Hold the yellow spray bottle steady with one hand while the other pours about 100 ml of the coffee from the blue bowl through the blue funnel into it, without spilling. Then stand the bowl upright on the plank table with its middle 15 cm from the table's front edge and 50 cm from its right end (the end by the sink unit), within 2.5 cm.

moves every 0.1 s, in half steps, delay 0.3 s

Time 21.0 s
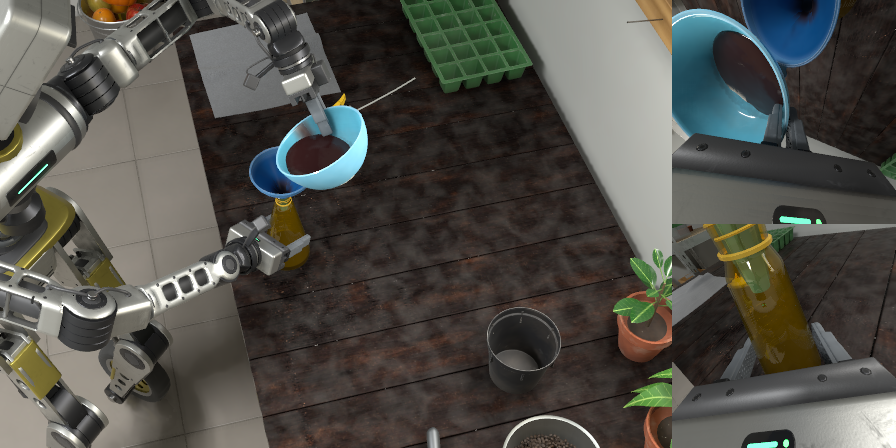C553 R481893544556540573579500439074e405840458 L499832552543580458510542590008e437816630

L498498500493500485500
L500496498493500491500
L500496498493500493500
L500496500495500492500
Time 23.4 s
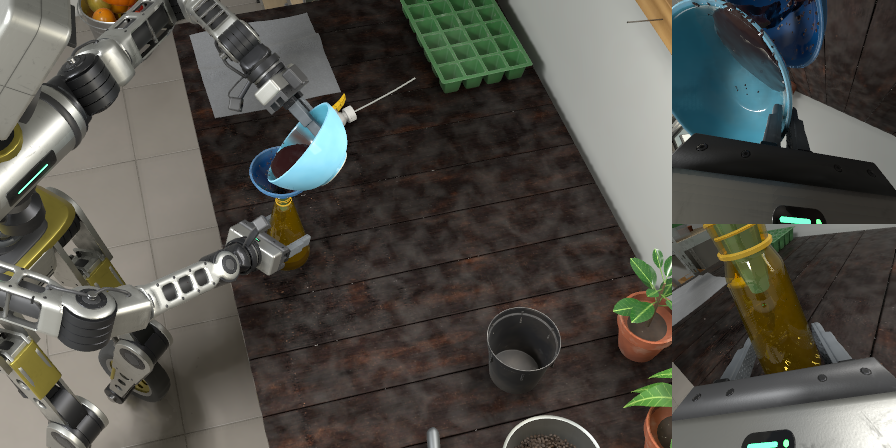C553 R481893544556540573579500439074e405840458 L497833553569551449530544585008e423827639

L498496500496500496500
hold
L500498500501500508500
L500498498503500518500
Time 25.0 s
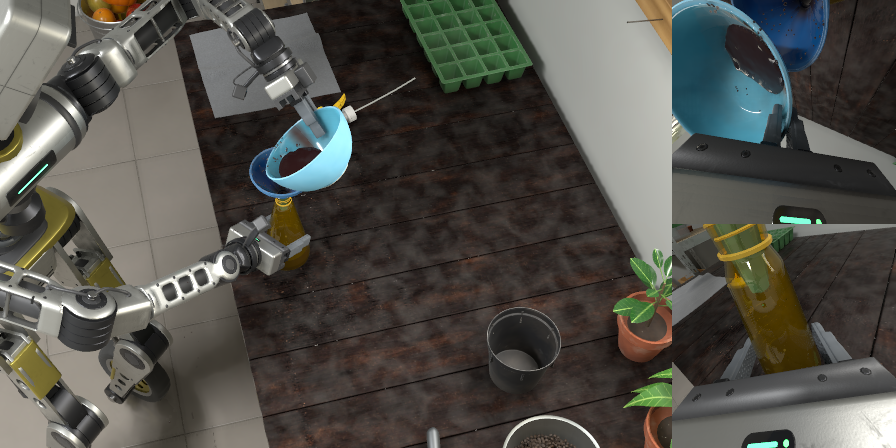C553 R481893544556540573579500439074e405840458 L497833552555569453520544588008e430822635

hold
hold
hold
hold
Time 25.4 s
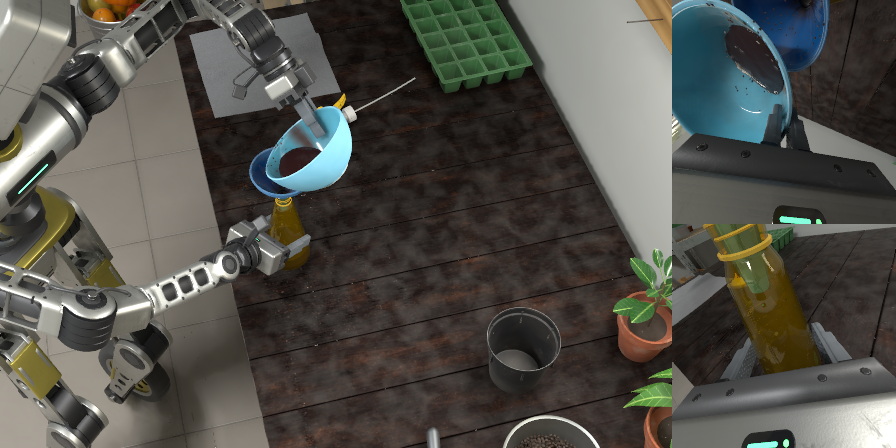C553 R481893544556540573579500439074e405840458 L497833552555569453520544588008e430822635

hold
R500500500500500500526 L504496500499500506500
R500500498 L510494499501500512500
R498500496 L516490495503500518500
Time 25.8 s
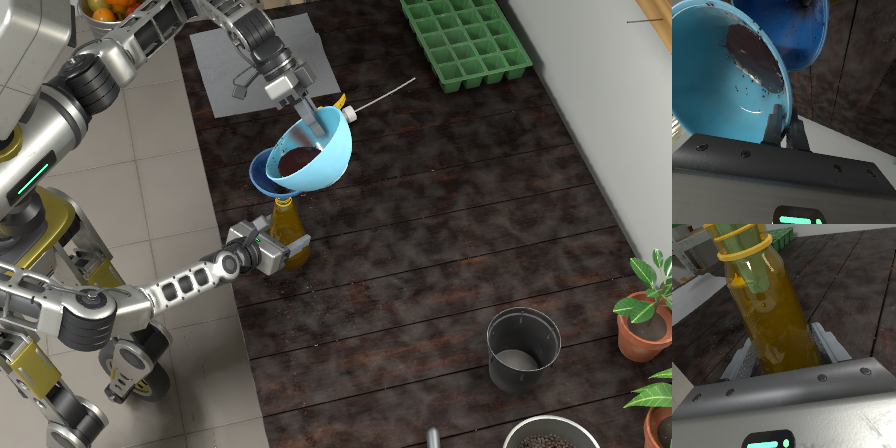C553 R481893544556540573579500439074e405840458 L497833552555569453520544588008e430822635

R496496494 L519486492504498524500
R487490485 L523484492506498528500e543454458
R478484472498500498500 L527484492509498531500e546452450
R466476455 L529484488507496532500e549458442
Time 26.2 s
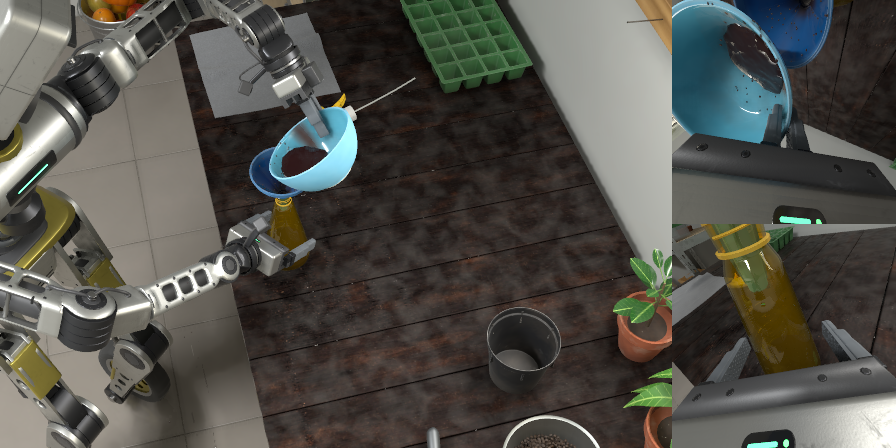C553 R481893544556540573579500439100e404840457 L499833552549575455516543589008e434819632

R455470446 L530494479505492532500e547464438
R441468447 L531506467500480522500e538470445
R428468458 L531518457497470512500
R420476481 L530524451495464506500
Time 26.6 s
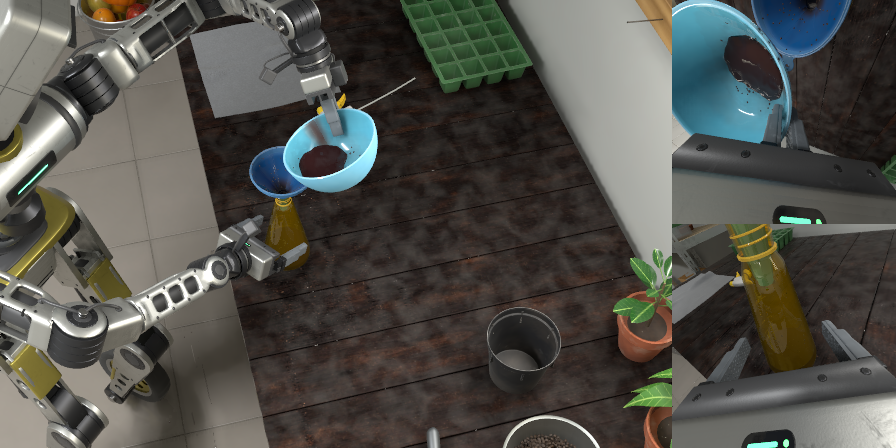C553 R475889536556540572579499439100e399839443 L506830549527589463503538592008e447807617

R418484503 L528528451494464504500
R429492512 L524528452492464503500
R445494511 L520530452492464503500
R464496507 L516530452492464503500
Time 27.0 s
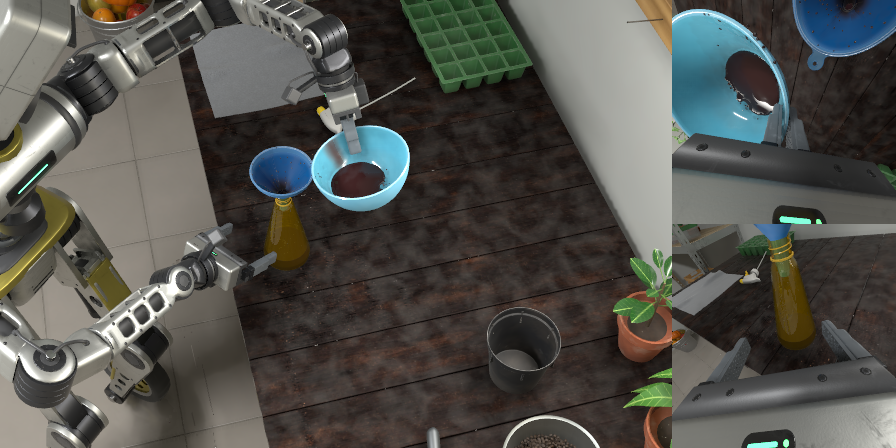C553 R461883529556540572579499439100e392841431 L512834541524592468480537591008e452804609

R480498504e488518495 L514530453494464502500
R490498503e492514499 L510530455494464501500
Re498504500 L506530455494466501500
L502530456492466503500
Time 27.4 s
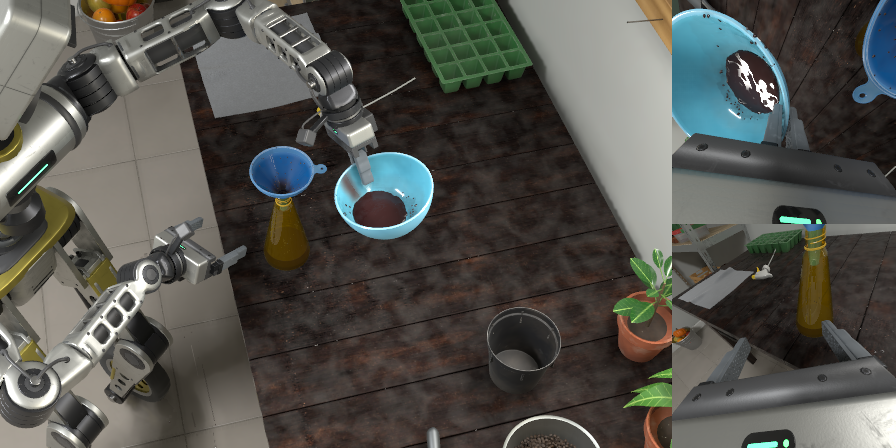C553 R448882531556540572579499439100e385849427 L517843529530592474451538578008e457804598

L498532456494464502500
L494532456494464502500
L489532459494464502500e508496457
L485532461494464502500
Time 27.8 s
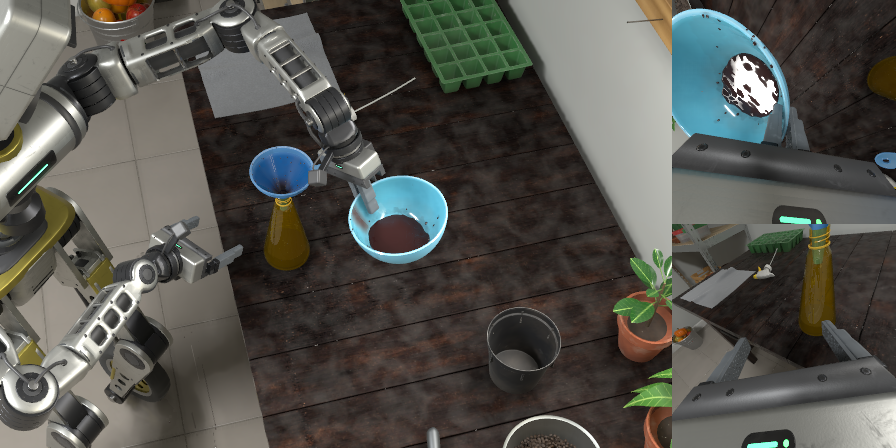C553 R447882531556540572579499439100e385849427 L519850520533592479433538564008e459804591

L483532461494466501500
L479534462494466501500
L475534460496464500500
L469536462496464502500
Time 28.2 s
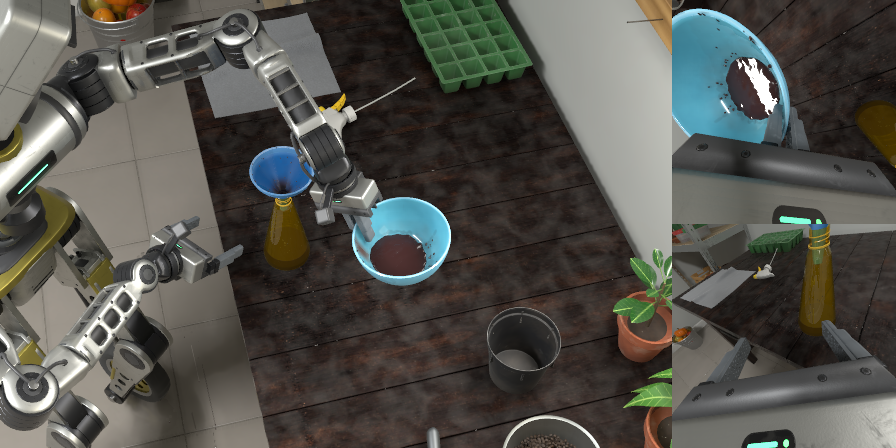C553 R448882531556540572579499439100e385849427 L516859510535593488415537538008e462804578

L463536463496466502500
L459536465496464500500
L455538466496464500500
L449538466496466500500
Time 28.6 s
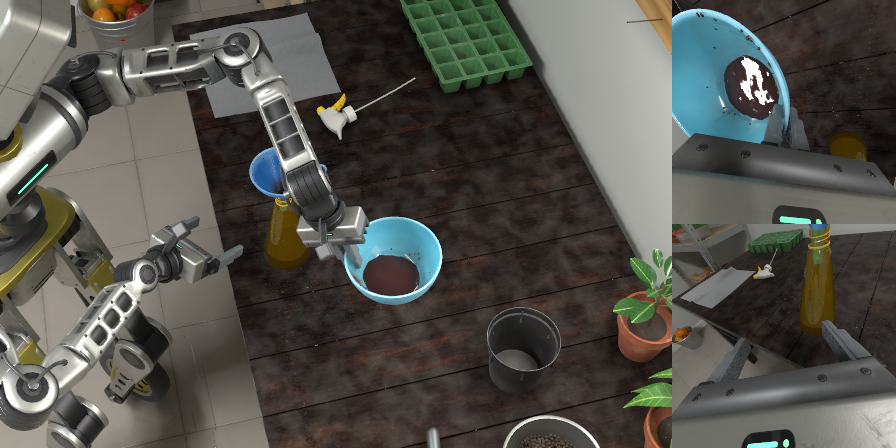C553 R448882531556540572579499439100e385849427 L511867502535594495408535515008e462806571

L445538468496466500500
L439538469496464500500
L437540469496464502500
L446540474498470502500e493512458
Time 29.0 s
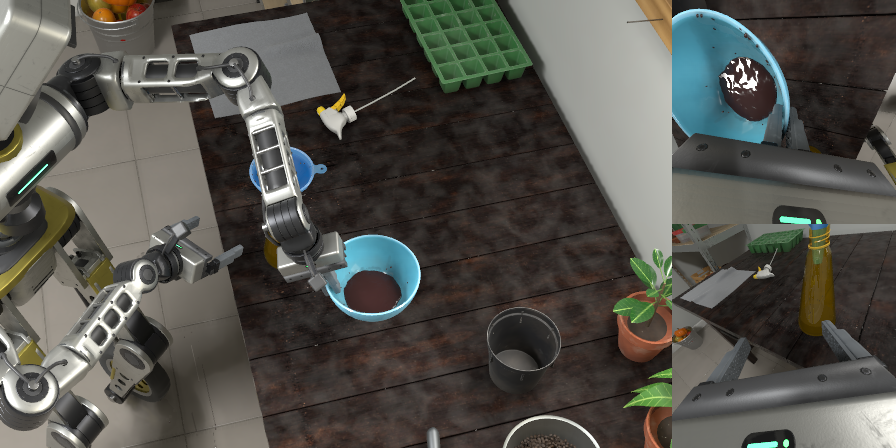C553 R448882531556540572579499439100e385849427 L500876494533595502406533489008e462809561

L456538480498476500500e493512464
L471534486498484498500e496516476
L481530494500492498500e497514484
L492528497500496498500e499516486
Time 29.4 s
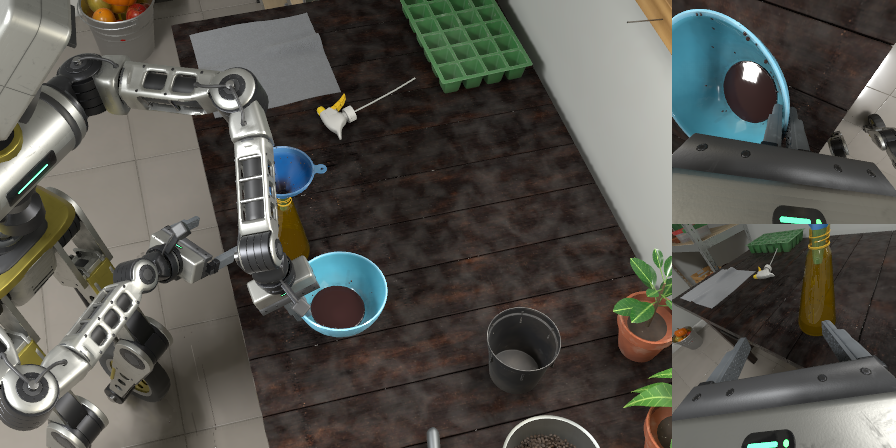C553 R448882531556540572579499439100e385849427 L486887488528596508412529462008e461813551

L496526498502498498500e499518488
L498526498e497512488
L498524500e497510492
L498516500e498506496
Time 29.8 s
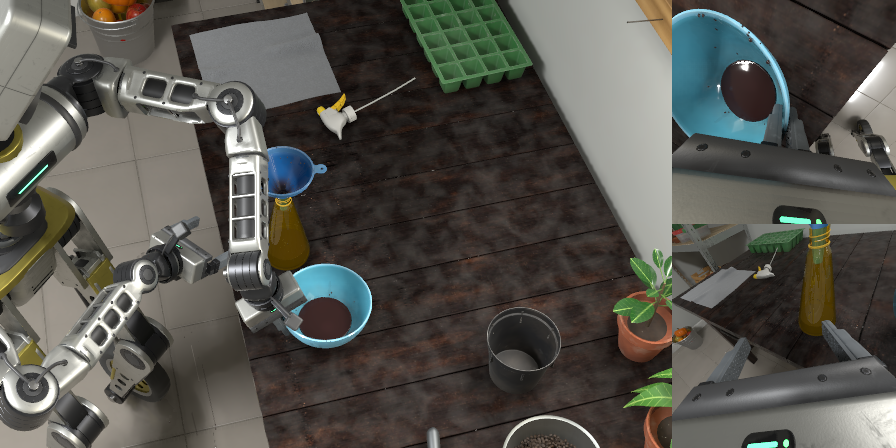C553 R448882531556540572579499439100e385849427 L483894486527596509415528456008e460816549

L500508500e499508492
L502500500502498498500e500504496
Le500500496
hold
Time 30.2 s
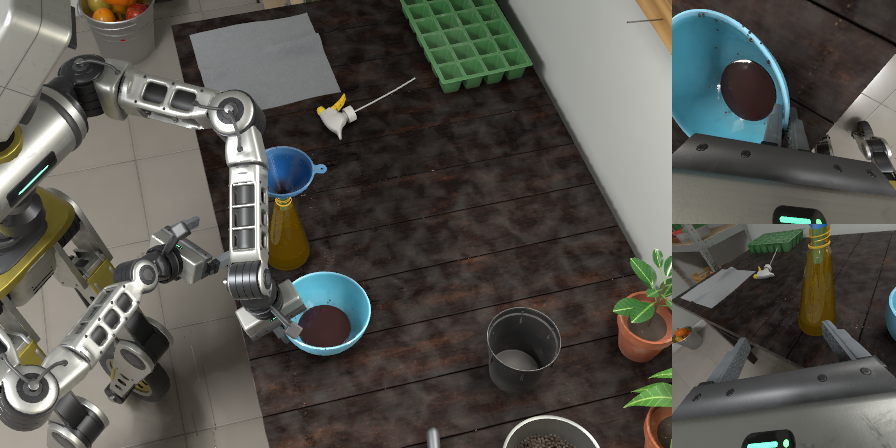C553 R448882531556540572579499439100e385850427 L482900486527596509415528456008e460819547

hold
L498500500500500500533
hold
L498498500
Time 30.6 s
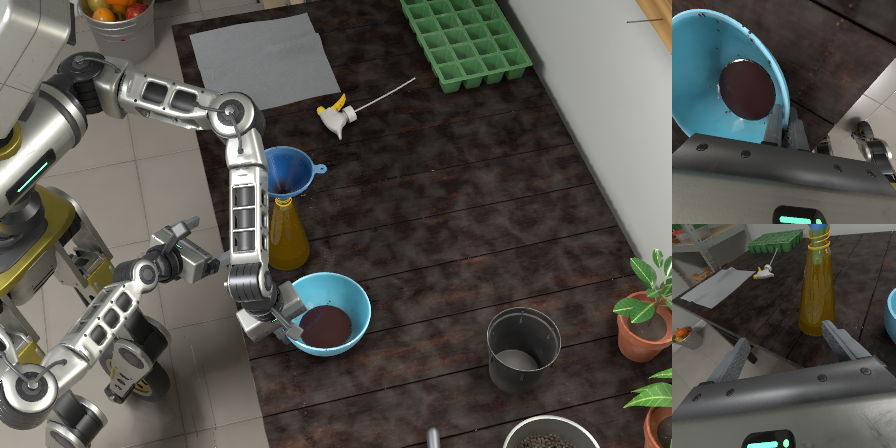C553 R448882531556540572579499439100e384849428 L482900486527596510415528455008e460820547

L498494500
L494476499500500500503
L488456497500500500506
L486432499498502500500
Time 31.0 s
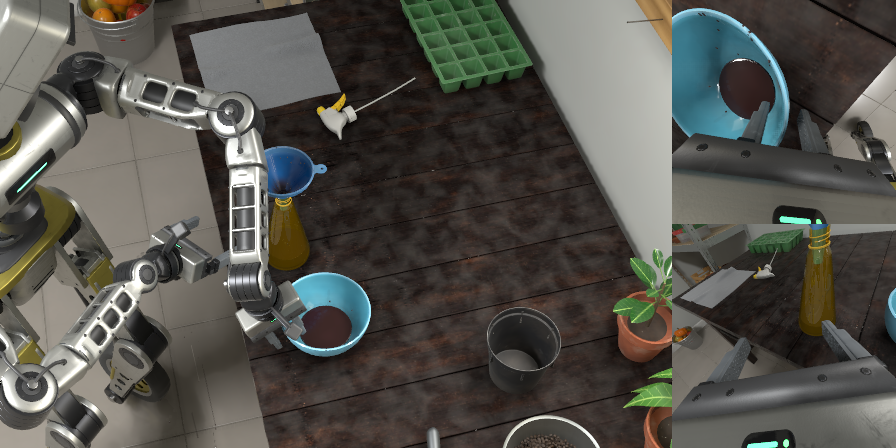C553 R447882531556540572579499439100e384849428 L482900486527596510415528455041e460819547

L494418501494506501500
L525432516484512501500
L557456531474518504500
L576472540470520504500
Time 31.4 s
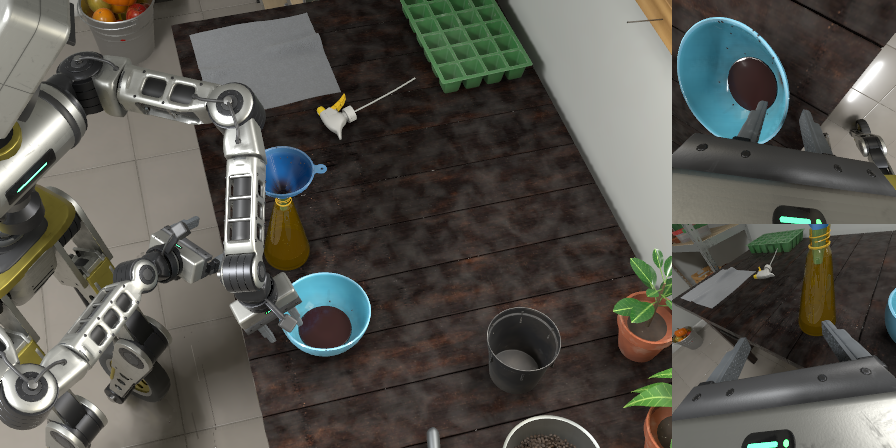C553 R447882531556540572579499439100e384849428 L480888485527596508415528456047e460812551

L578480540470522504500
L572484540470522504500
L568484542468520505500
L562484543468522505500
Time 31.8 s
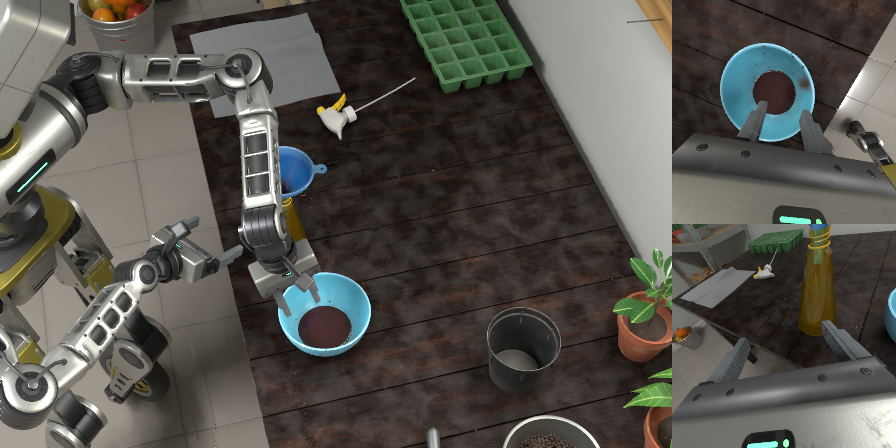C553 R448882531556540572579499439100e384849427 L491879491525596489410519462047e463811566

L556484545470522504500
L548486546470522504500
L542488549470522503515
L536490551470522503500
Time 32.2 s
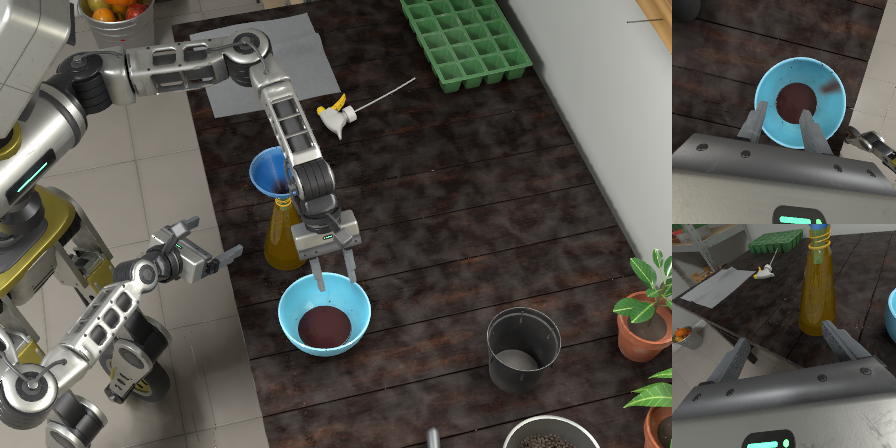C553 R447882531556540572579499439100e384849428 L506875500517591463404508474047e463816584

L528492552470522503526
L517496555470522503500
L507498558470522503517
L495500561470522504500
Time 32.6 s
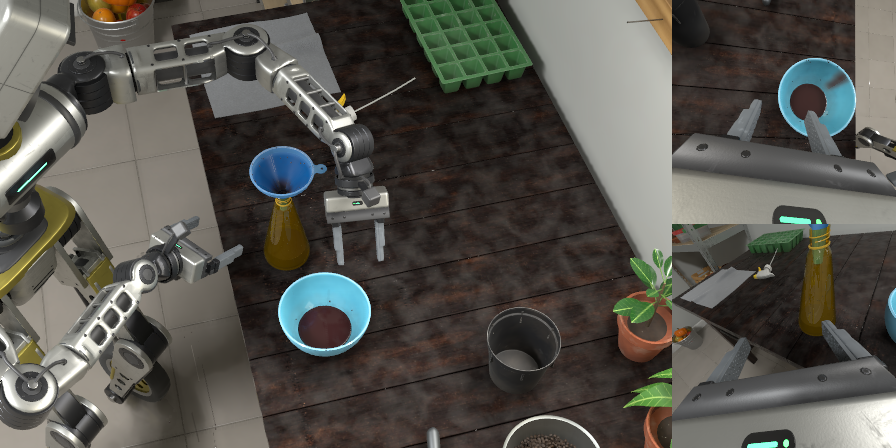C553 R447882531556540572579499439100e384849428 L515872511506581441401500489062e461824594

L483504564468522505500
L470508569468522505500
L456512572470522504500
L440518573472520504500
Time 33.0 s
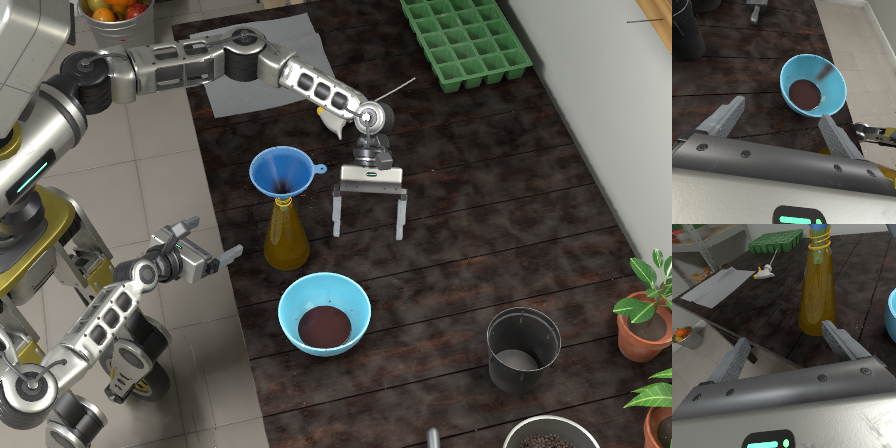C553 R447882531556540572579499439100e384849428 L517871524493565424400497506104e458830600

L428522572474518502500e463510557
L419524567476518502500
L419524561480516504500
L428520552484512503500
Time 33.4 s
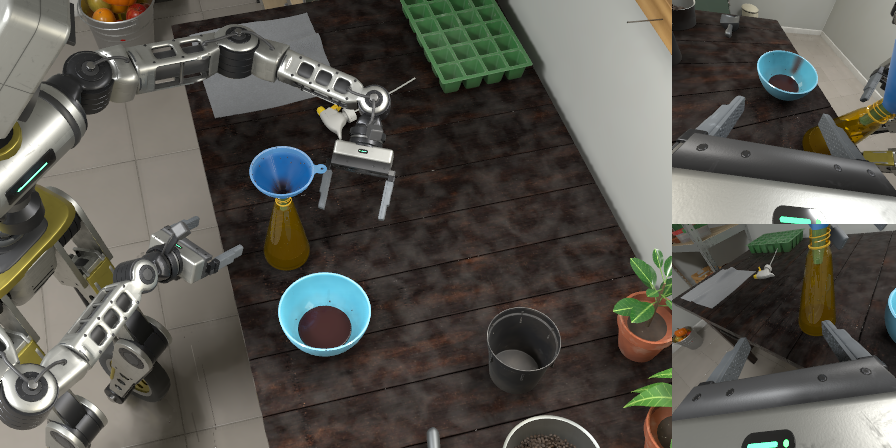C553 R447882531556540572579499439100e384849428 L508874540478545413403497523104e453836610

L443516541486510503500
L462512525490508503500
L477508514
hold
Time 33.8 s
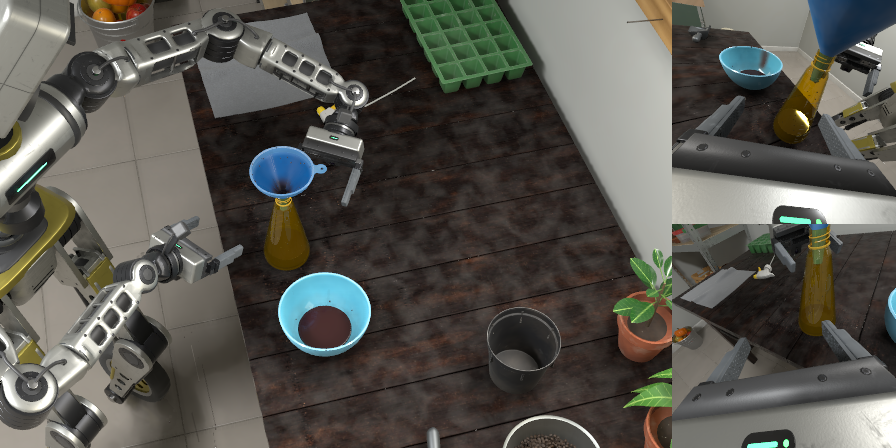C553 R447882531556540572579499439100e384849428 L490879555467530410406500534104e443836623

L498500502500500500500
hold
hold
L495504486
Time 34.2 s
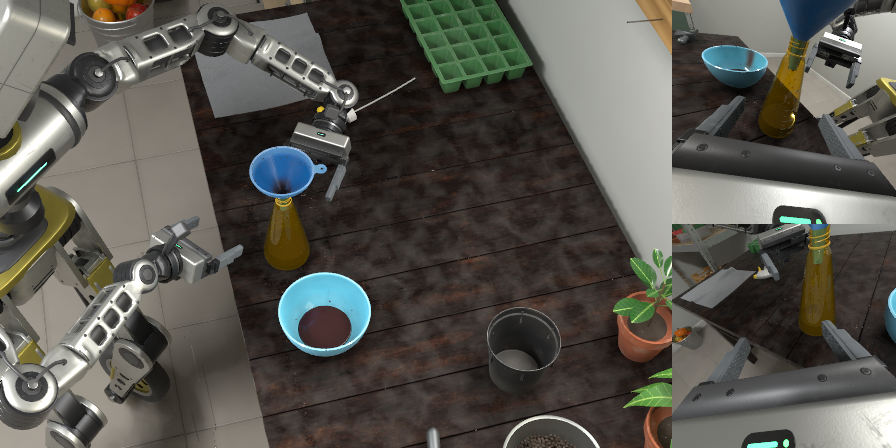C553 R447882531556540572579499439100e384849428 L485880558465526410407500536104e441836624

L490508473
L482514455
L479516444500500500497
L477516442
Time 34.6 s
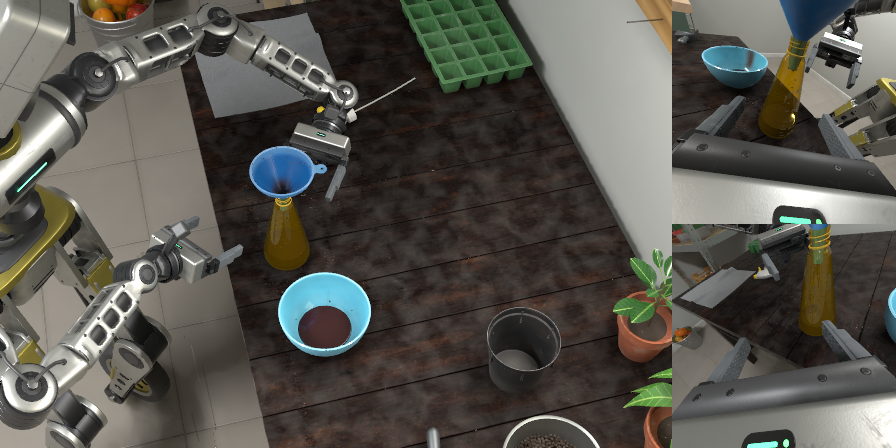C553 R447882531556540572579499439100e384849428 L485881556465526410407500537104e441836624

L479516446500500500494
L482514455
L487510465502500500495
L492506477
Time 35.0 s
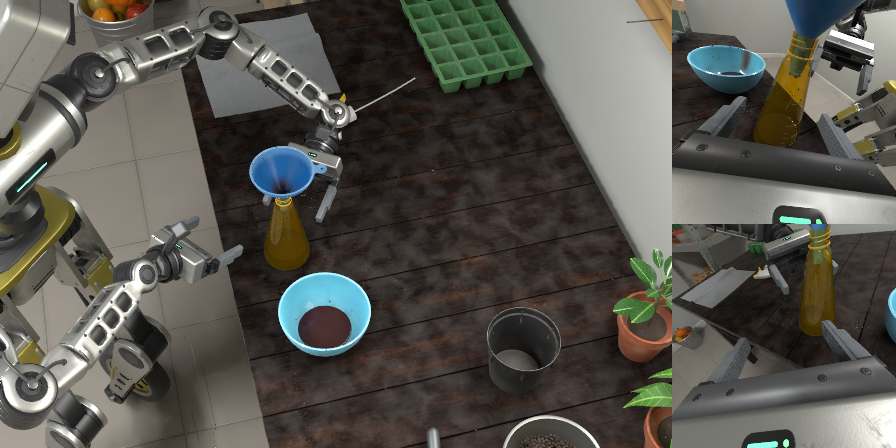C553 R447882531556540572579499439100e384849428 L481884545465526410407500537101e442838623

L495504484
hold
hold
L500500500500500500469
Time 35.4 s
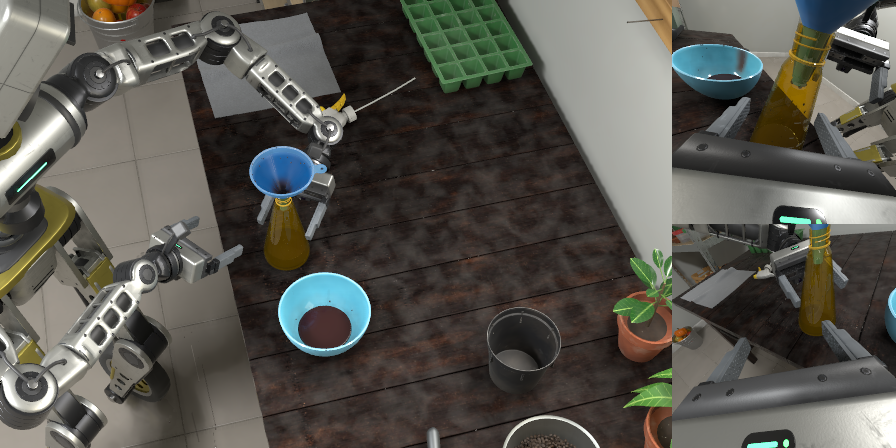C553 R447882531556540572579499439100e384849428 L477886537465527410407500537090e443840621

hold
hold
hold
L500500500500500500495
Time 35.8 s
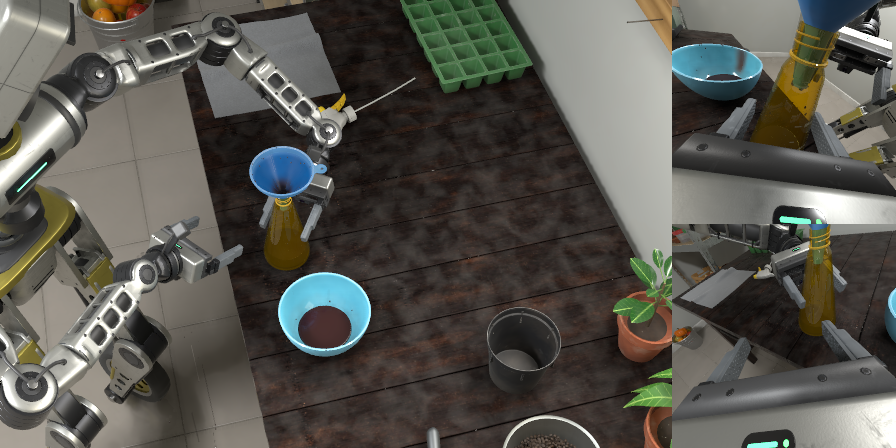C553 R447882531556540572579499439100e384849428 L477887536465527410407500537065e443840621

hold
hold
L504482504
L515464509498496500500
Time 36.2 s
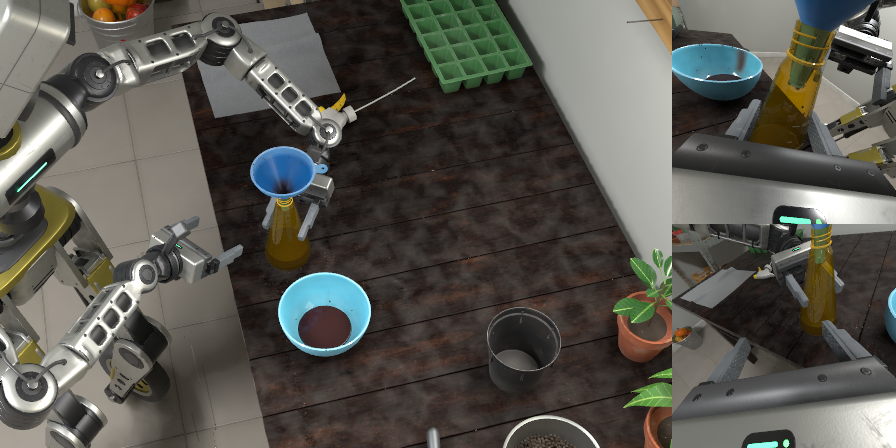C553 R447882531556540572579499439100e384849428 L477887536465527410407500537064e443840621

L544462520498484498500
L573474534500472500500e499480508
L592484542498466500500
L598490546498464500500
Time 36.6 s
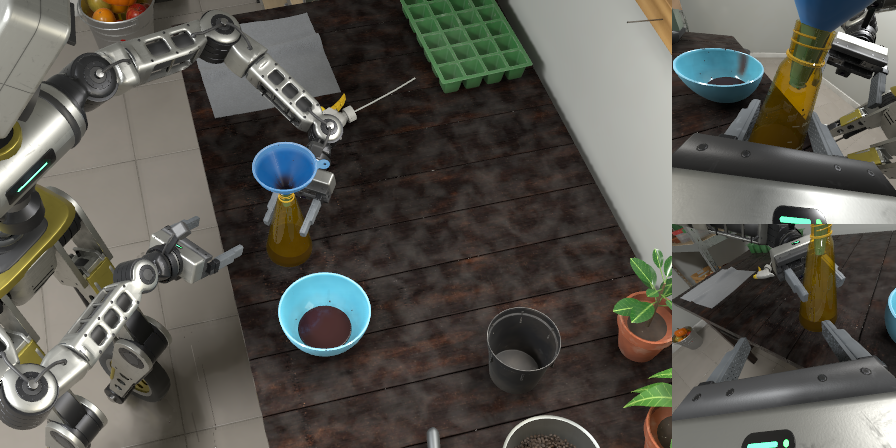C553 R447882531556540572579499439100e384849428 L480882538467526409406500534065e442838623

L599494550500462500500
L599494550500462500500
L595496550500462500500
L595498550500462500500
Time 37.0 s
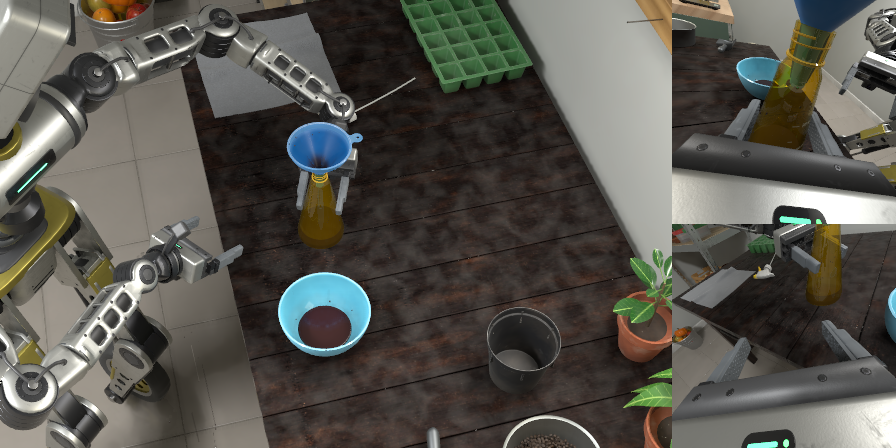C553 R447882531556540572579499439100e384849427 L497879546488526404401500512065e442836623

L593500552500462500500
L591500553500462498500
L587500553500460498500
L585502551500460500500
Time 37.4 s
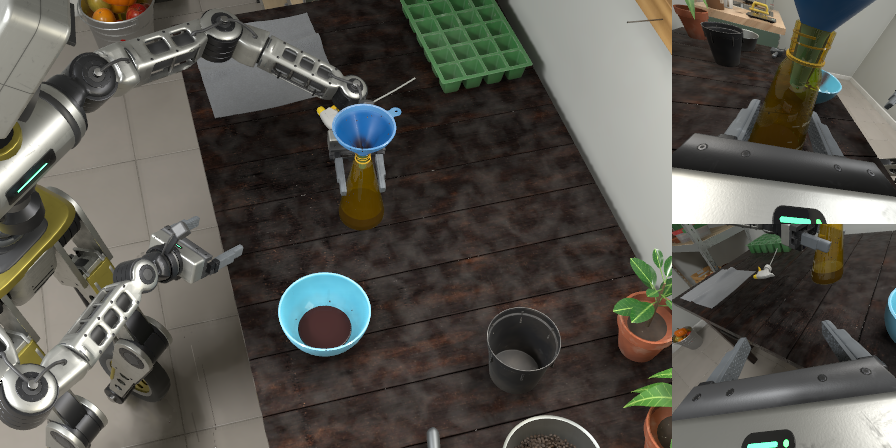C553 R448882531556540572579499439100e384849427 L521879559519526405402500480065e445839620

L583504551500462500500
L576504548500464500500
L562508541500470500500
L547512532500478500500
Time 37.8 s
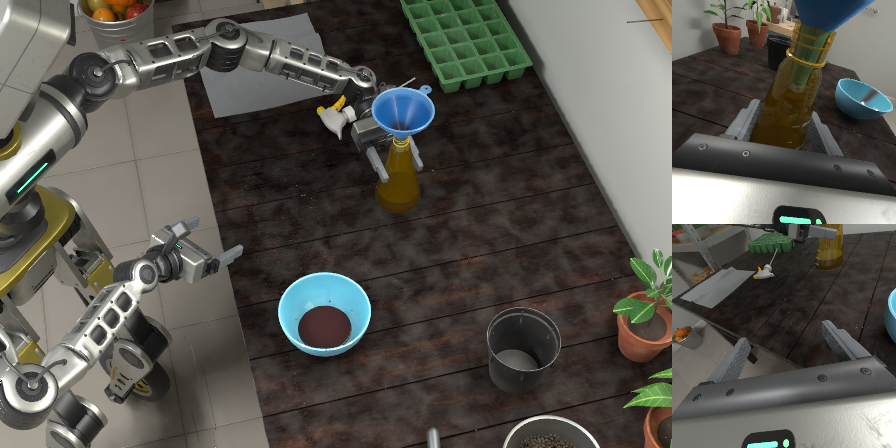C553 R447882531556540572579499439100e384849427 L541879570546526415412500452065e448842615

L530520518500486500500
L515524509500492500500
L506524503
L502518500
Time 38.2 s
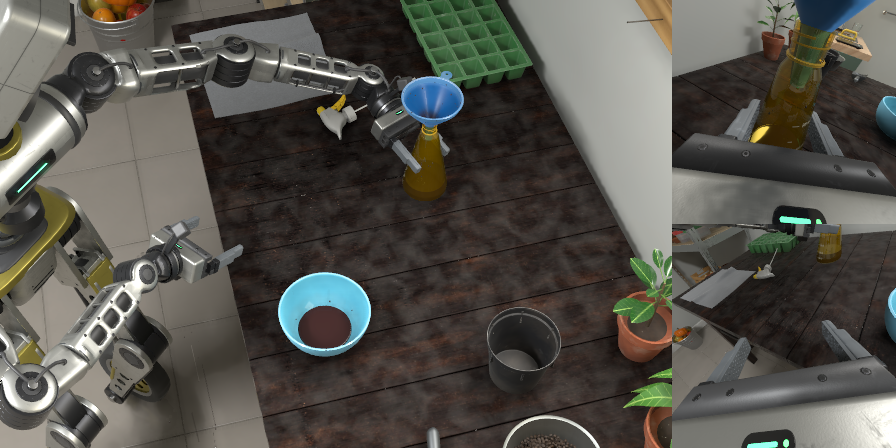C553 R448882531556540572579499439100e384849427 L553882579562526426424500436065e452845607

L500510498
hold
L500500500
hold
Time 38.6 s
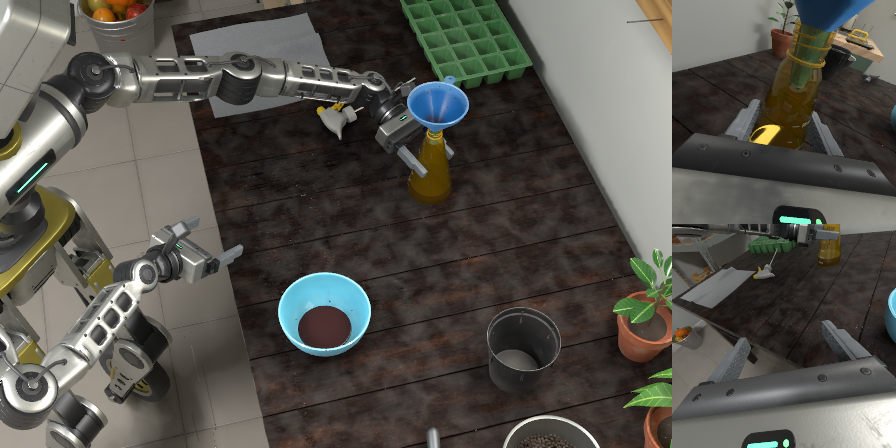C553 R448882531556540572579499439100e384849427 L554886579564526428425500434065e454847600

hold
L500500502500500500535
L498500502
L496500502
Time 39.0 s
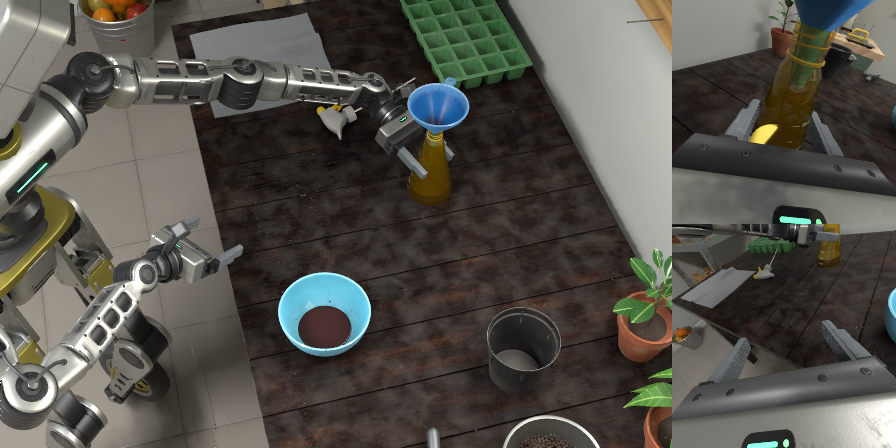C553 R448882531556540572579499439100e384849427 L554887579564526428425500434065e455848598

L495498506
L484494519
L471490535
L452482552
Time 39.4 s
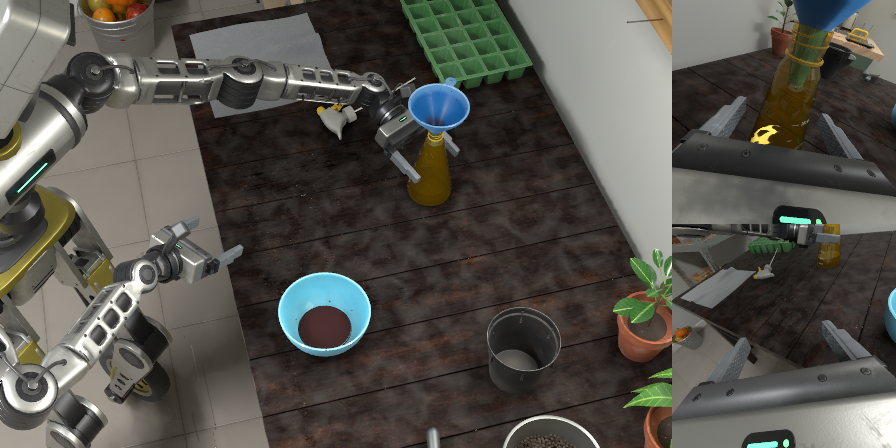C553 R447882531556540572579499439100e384849427 L554887579564526428425500434100e454848600

L441478563e443458589
L445476561500500500500
L454482548
L469490533
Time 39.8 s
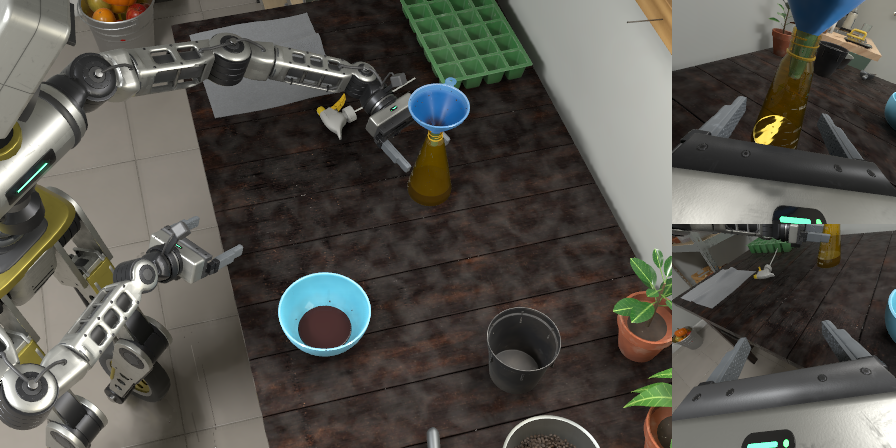C553 R448882531556540572579499439100e384849427 L546884589564526428425500434100e443841621

L482494520
L493496509
L498498502
hold
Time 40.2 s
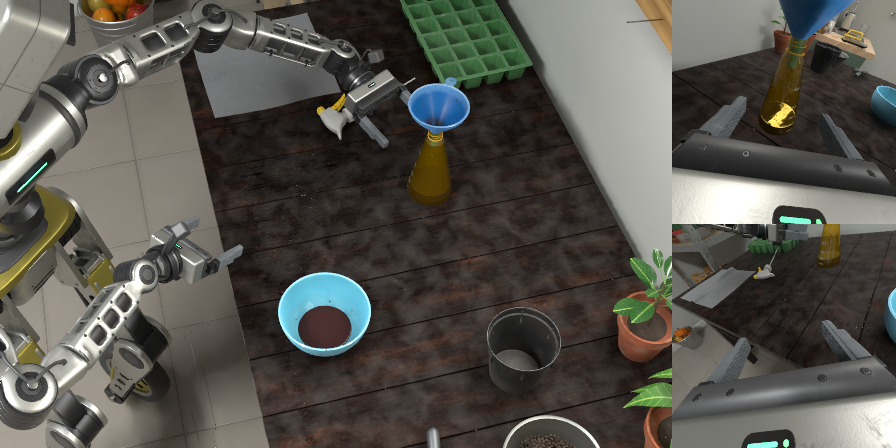C553 R447882531556540572579499439100e384849428 L538880598564526428425500434100e437836628

hold
hold
hold
hold
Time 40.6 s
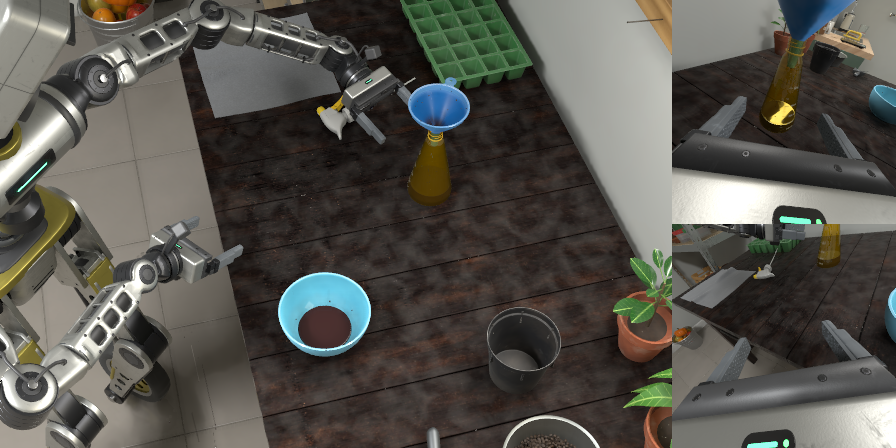C553 R447882531556540572579499439100e384849428 L537880599564526428425500434100e437835628

hold
hold
hold
hold
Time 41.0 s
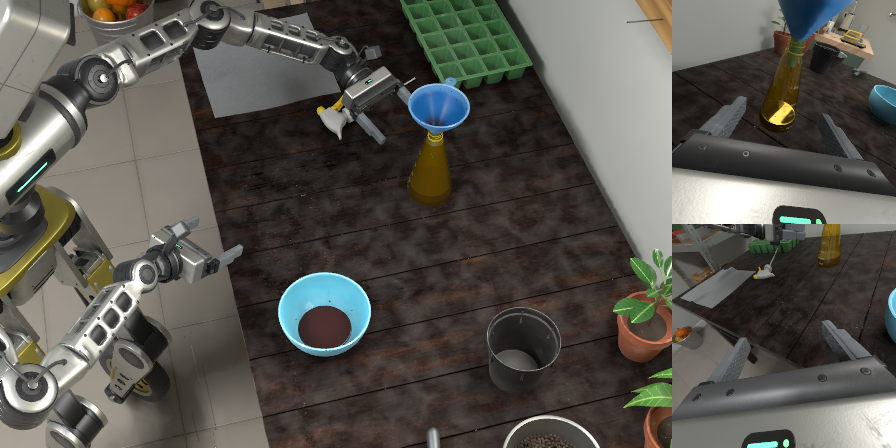C553 R447882531556540572579499439100e384849428 L537880599564526428425500434100e437835628

hold
hold
hold
hold
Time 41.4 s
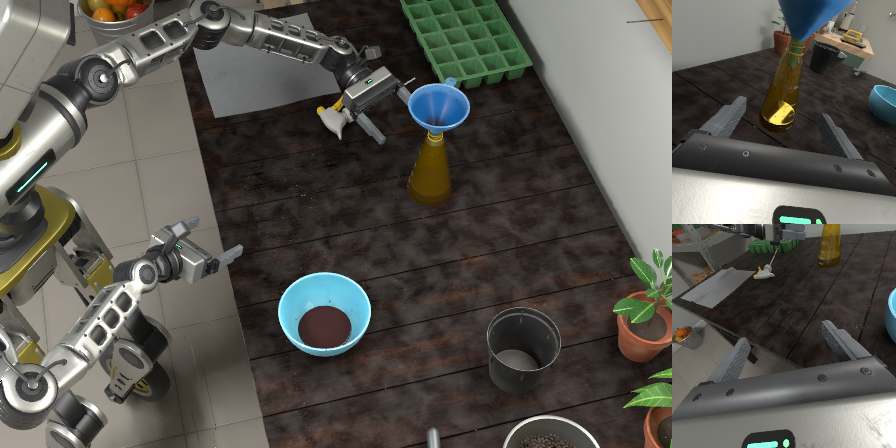C553 R447882531556540572579499439100e384849428 L537880599564526428425500434100e437835628

hold
hold
hold
hold
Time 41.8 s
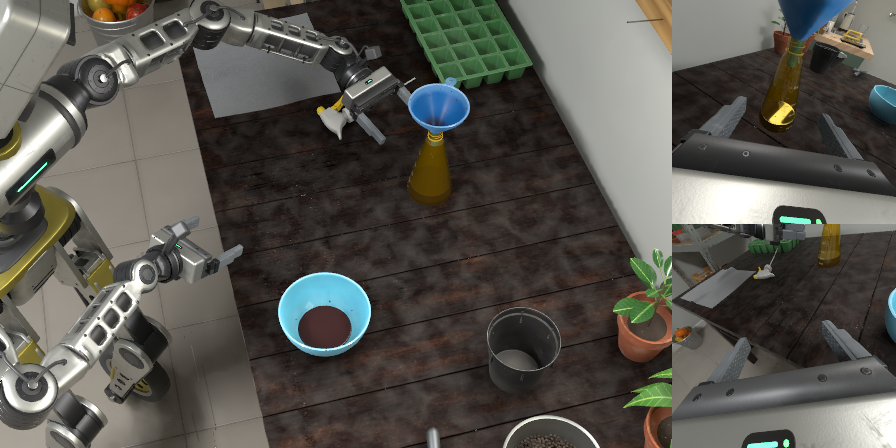C553 R447882531556540572579499439100e384849428 L537880599564526428425500434100e437835628

hold
hold
hold
hold
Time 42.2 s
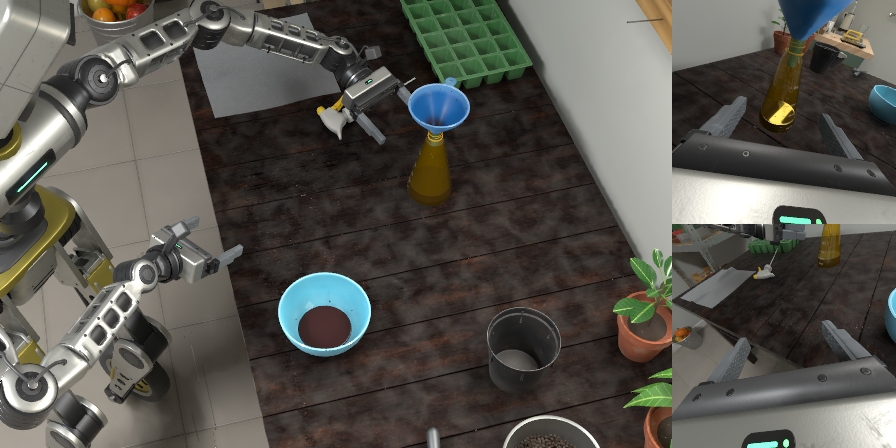C553 R447882531556540572579499439100e384849428 L537880599564526428425500434100e437835628

done
